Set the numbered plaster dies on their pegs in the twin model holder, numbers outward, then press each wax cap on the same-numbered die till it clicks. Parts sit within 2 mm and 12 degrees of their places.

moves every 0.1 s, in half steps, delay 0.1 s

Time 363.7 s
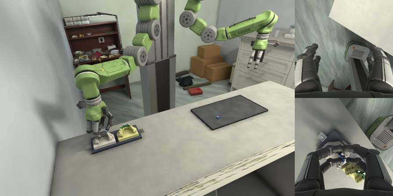C530 R443616382500600500535500594000t518492630i518505630m482513630r482487630e481555449 L665595501500600500434500425126t518574647i518426647m482426647r482574647e598552533

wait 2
Rt500500499i500499499m500498499
Rt500496500i500505500m500501500r500499500
Rt500492501i500511500m500504500r500496500
Rt500492500i500512500m500504500
Rt500494500m500504500r500496500
hold
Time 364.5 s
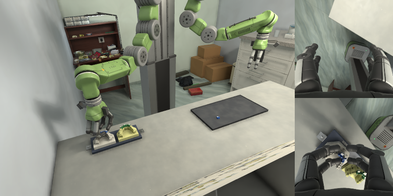C530 R443616382500600500535500594014t518484630i518515630m482516631r482484630e481555449 L665595501500600500434500425126t518574647i518426647m482426647r482574647e598552533

Rm500501500
hold
R499492501502502507500
R500486500506502514500
R501480501509500522500
R501478501511500527500
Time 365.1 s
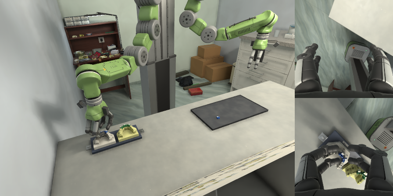C530 R443615382496600502536500593019t518482630i518517630m482518631r482482630e482555448 L665595501500600500434500425126t518574647i518426647m482426647r482574647e598552533

R501482501509500525500
hold
hold
hold
R499498501
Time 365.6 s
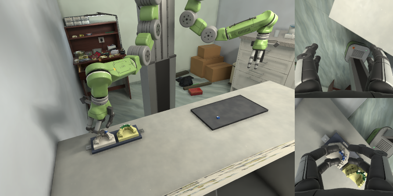C530 R443612382480598507536500593019t518482630i518517630m482518631r482482630e486555448 L666595501500600500434500425126t518574647i518426647m482426647r482574647e598552533

hold
hold
hold
Rt500506500i500495500m500495500r500504500
hold
Rm500495500r500504500
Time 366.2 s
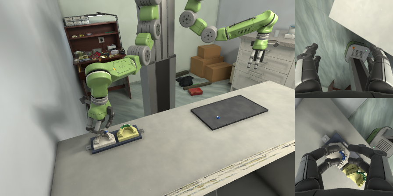C530 R443612382480598507536500593014t518485630i518515630m482516631r482484630e486555448 L666595501500600500434500425126t518574647i518426647m482426647r482574647e598552533

Rt500503500i500495500m500495500r500504500
Rt500502500i500495500m500495500r500504500
Rt500503500i500495500m500495500r500504500
Rt500503500i500495500m500495500r500504500
Rt500504500i500495500m500495500r500504500
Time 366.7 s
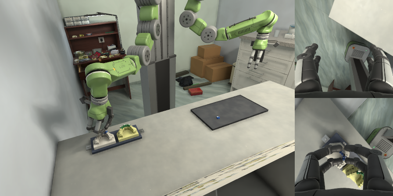C530 R443612382480598507536500593002t518490630i518508630m482508631r482489630e486555448 L665595501500600500434500425126t518574647i518426647m482426647r482574647e598552533

Rt500504500r500504500
Rt500504500r500505500
R499510504t500501499i500497498m500497498r500502499
R497528503t500502498i500495497m500495497r500504498
R496536504
R497540506i500495498
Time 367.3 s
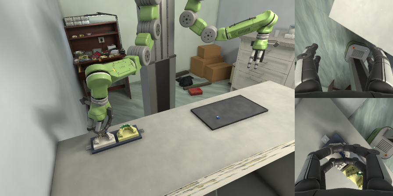C530 R442613381480598507536501593000t518493631i518506631m482507630r482493629e486555448 L666595502500600500434500425126t518574647i518426647m482426647r482574647e598552533

R497540506m500494500
Rm500494501
R497538503
hold
Rt500502499i500497498
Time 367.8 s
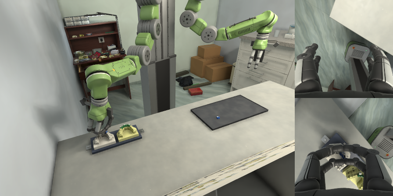C530 R442614382481598505536502593000t518493631i518505631m482507627r482494626e485556448 L666596502500600500434500425126t518574647i518426647m482426647r482574647e598552533

R499526504
R502510504
R503496503t500501499
R501484501
R501480501
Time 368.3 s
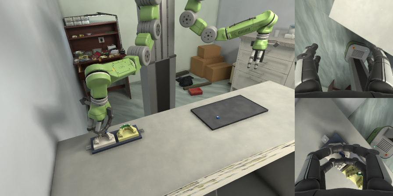C530 R443613382481598507536501593000t518492631i518505631m482506630r482493629e485555448 L666595501500600500434500425126t518574647i518426647m482426647r482574647e598552533

hold
hold
hold
Rr500503498
hold
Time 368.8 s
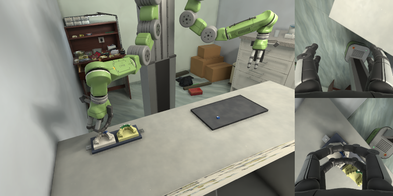C530 R443611382480598507536500593000t518492631i518505631m482505631r482493630e486555448 L666595502500600500434500425126t518574647i518426647m482426647r482574647e598552533

Rm500497497
Rm500497498
Ri500498498
R503490503t500500499i500499499m500498499r500501499
R504474504t500495500i500506500m500505500r500496500
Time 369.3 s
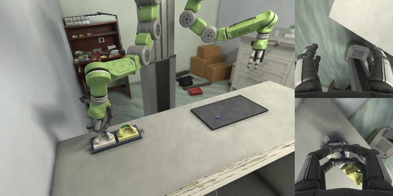C530 R443611382480598508536500593000t518492631i518505630m482505631r482493630e486555448 L665595501500600500434500425126t518574647i518426647m482426647r482574647e598552533

R523466505500498500500t500490500i500513500m500512500r500490500
R551468510500496500500t500489501i500514501m500514500r500489501
R587476516500492500500t500493500i500510500
R615482521500488500500m500505500
R632488524501486499500
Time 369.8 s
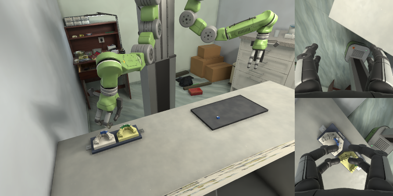C530 R456604384480598506532501595021t518481631i518519631m482518631r482482631e490554451 L665595501500600500434500425126t518574647i518426647m482426647r482574647e598552533

R638492524501486499500
R638496524501486499500
R638500524501486499500t500501500i500499500r500501500
R638500524501486499500
R638500524501484499500
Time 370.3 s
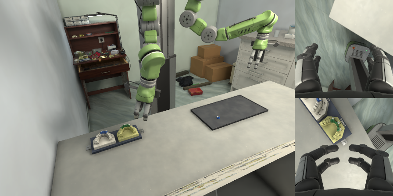C530 R491602390479598504520501598022t518481630i518519630m482519631r482481631e501556462 L666595502500600500434500425126t518574647i518426647m482426647r482574647e598552533

R638502524501484499500
R636502525500486497500
R636504525500486497500
R636506522500486497500
R636508522501486499500
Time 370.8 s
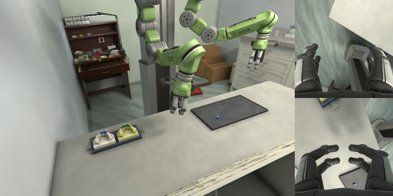C530 R527603396478598501506501600021t518482630i518519630m482519631r482482631e509557465 L666595502500600500434500425126t518574647i518426647m482426647r482574647e598552533

R636510522501486499500
R635514521500486497500
R629522521500486497500
R611530520500488497500
R582540515500490497500
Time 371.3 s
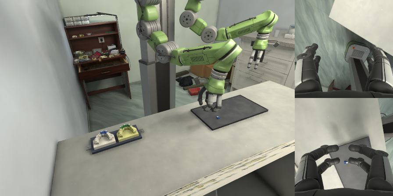C530 R558606401478598499495500600021t518482630i518519630m482519631r482482631e522556460 L666595501500600500434500425126t518574647i518426647m482426647r482574647e598552533

R550542509500494497500
R521534504500496497500
R504520501
R499508501
hold
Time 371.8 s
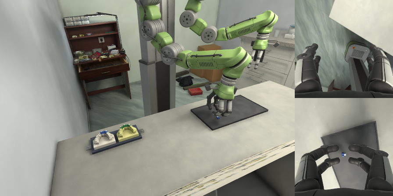C530 R570615403479598498489500599021t518482630i518519630m482519631r482482631e528558458 L666595502500600500434500425126t518574647i518426647m482426647r482574647e598552533

hold
hold
R497500500
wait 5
R497500500
hold
hold
hold
R497508500
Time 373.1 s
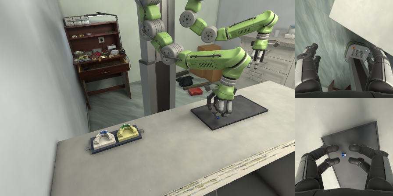C530 R570615403479598498489500599021t518482630i518519630m482519631r482482631e527559458 L666595502500600500434500425126t518574647i518426647m482426647r482574647e598552533

R497520500
R497526500
R499524501
R499522501
R499518501
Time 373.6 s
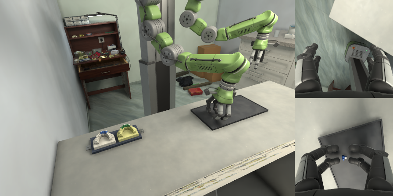C530 R570621403479598498489500599021t518482630i518519630m482519631r482482631e527560458 L666595502500600500434500425126t518574647i518426647m482426647r482574647e598552533

R497512500
R497508503
R499504501
Rr500499500
hold
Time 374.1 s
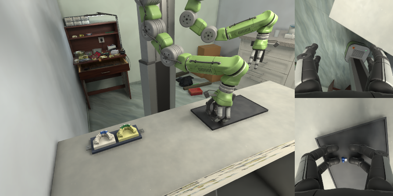C530 R570623403479598498489500599021t518482630i518519630m482519630r482482630e527560458 L666595502500600500434500425126t518574647i518426647m482426647r482574647e598552533

Rm500499500
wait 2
Rt500505500i500495500m500496500r500504500
hold
Rm500496500
Rt500503500i500495500m500496501r500504501
Rt500503500i500495500m500496501r500504501
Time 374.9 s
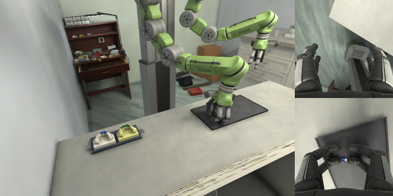C530 R570623403479598498489500599012t518486630i518514630m482515630r482485630e527561458 L666595502500600500434500425126t518574647i518426647m482426647r482574647e598552533

Rt500503500i500495500m500496501r500504501
R496502502t500503500i500495500m500500501r500500501
Rt500504500i500495500m500501500r500499500
Rt500504500i500495500
Rt500504500
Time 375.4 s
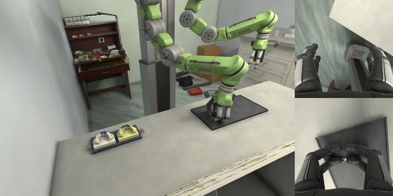C530 R570623403480598498489500599001t518491631i518508630m482513631r482487631e527561458 L666595502500600500434500425126t518574647i518426647m482426647r482574647e598552533

Rt500504500
Rt500500498i500497498m500497499r500503499
R497498500t500500498
R497492500t500501498i500495497m500496499r500504499
R499486501i500496498
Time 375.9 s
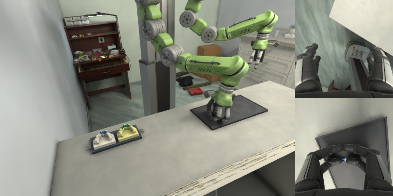C530 R570623403479598498489500599000t518492630i518505630m482513630r482487630e527561458 L666595502500600500434500425126t518574647i518426647m482426647r482574647e598552533

R499482501
R499486501
hold
hold
hold
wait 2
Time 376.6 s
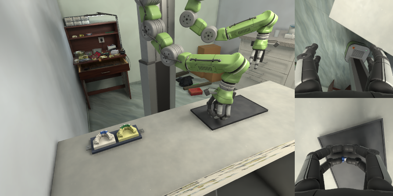C530 R570621403479598498489500599000t518492630i518505630m482513630r482487631e527560458 L666595502500600500434500425126t518574647i518426647m482426647r482574647e598552533

R497496500
R497480500
R496464502i500497498
R482450499500496500500
R460444492500492500500
R426450485501484501500t500501499
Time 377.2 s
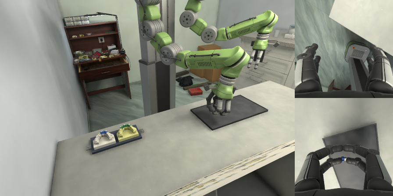C530 R568613403480598497487500599000t518492630i518505630m482513630r482487631e526559459 L666595502500600500434500425126t518574647i518426647m482426647r482574647e598552533

R396464478501476501500i500498499
R376476476501472501500
R369484475501472501500
R368490473501472501500
R368494473500472503500
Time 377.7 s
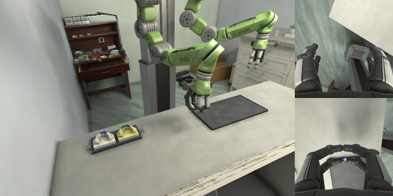C530 R540605396481598494466500594000t518492630i518505630m482513630r482487631e514558464 L666595502500600500434500425126t518574647i518426647m482426647r482574647e598552533

R369496472499472501500
R369496472499472501500
R368498473500472503500
R368498473500472503500
R368500473499470501500
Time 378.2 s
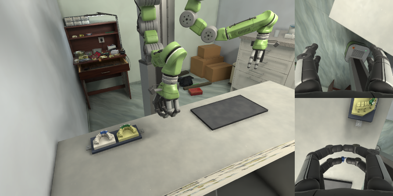C530 R507604389483598489444499583000t518492630i518505630m482513630r482487631e504559469 L666595502500600500434500425126t518574647i518426647m482426647r482574647e598552533

R369500472499470501500
R369500472500472503500
R368502473500472503500
R368504473499472501500
R368504473499472501500
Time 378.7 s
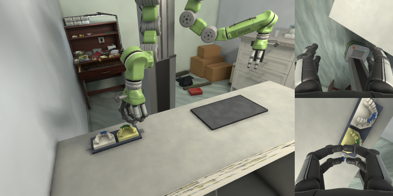C530 R473604381486598486425499566000t518492630i518505630m482513630r482487631e498558465 L666595502500600500434500425126t518574647i518426647m482426647r482574647e598552533

R371504473499472501500
R378508475499474501500
R393512478499478501500
R416516484499484501500
R446518490499490501500
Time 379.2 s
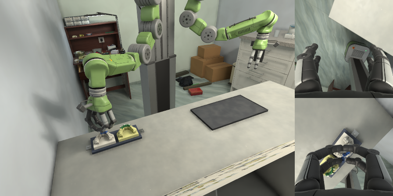C530 R443607374490598483412499547000t518492630i518505630m482513630r482487631e486554454 L665595501500600500434500425126t518574647i518426647m482426647r482574647e598552533

R472518495
R492512500
R499502501
hold
hold
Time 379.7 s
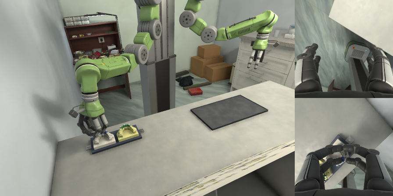C530 R438610373489598482411499545000t518492630i518505630m482513630r482487631e483553451 L665595501500600500434500425126t518574647i518426647m482426647r482574647e598552533

hold
hold
hold
R503498503
Rt500501499
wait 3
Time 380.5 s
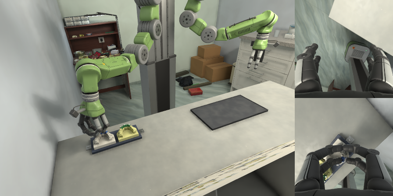C530 R438610373489598482411498545000t518492630i518505630m482513630r482487631e483554451 L665595501500600500434500425126t518574647i518426647m482426647r482574647e598552533

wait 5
R499504501
R499510501
R500512503
R502512504
R502510504
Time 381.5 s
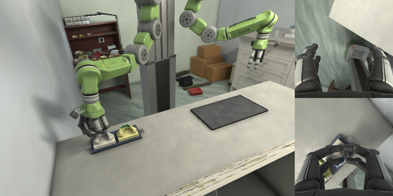C530 R438611373489598482411499545000t518492630i518505630m482513630r482487631e483554451 L665595501500600500434500425126t518574647i518426647m482426647r482574647e598552533

R502508504
R500506503
R500508503
hold
hold
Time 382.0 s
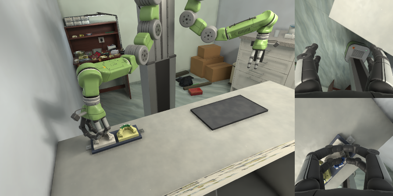C530 R438614373489598482411498545000t518492630i518505630m482512630r482487631e483555451 L666595501500600500434500425126t518574647i518426647m482426647r482574647e598552533

hold
hold
hold
Rt500501500i500500499m500497499
Rt500496500i500505500m500500499r500500499
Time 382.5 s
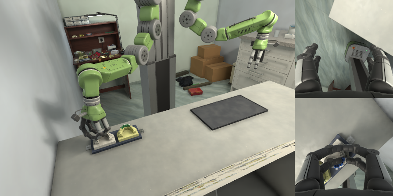C530 R438614373489598482411499545000t518492630i518505630m482513630r482487631e483555451 L665595501500600500434500425126t518574647i518426647m482426647r482574647e598552533

Rt500491501i500511500m500504500r500496500
Rt500491500i500512500m500505500r500495500
hold
Ri500505501
hold
